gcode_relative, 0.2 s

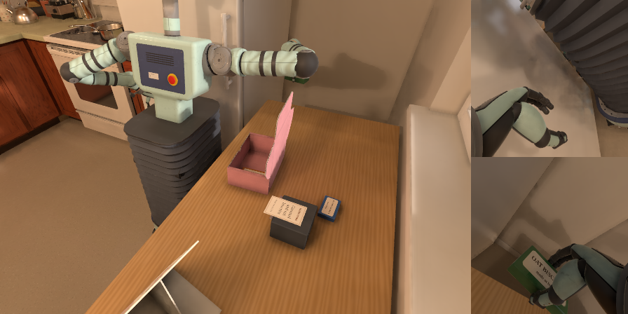R 441 -434 950, 10 -3 -99, 97 -22 10, 51, tips 13 5 105, 17 68 105, 4 69 105. L 179 311 739, 0 -1 -100, -64 76 0, 44, tips 13 -11 104, 18 -68 105, 4 -67 105. Base. Camera -859 -734 1497, 69 35 -63, 44 -90 -2

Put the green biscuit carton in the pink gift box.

T1 G91 G1 X-0.4 Y38.0 Z5.0 A0.0 B0.2 C9.9 S35.6
T2 G91 G1 X0.0 Y0.0 Z0.0 A0.0 B0.0 C0.0 S43.9
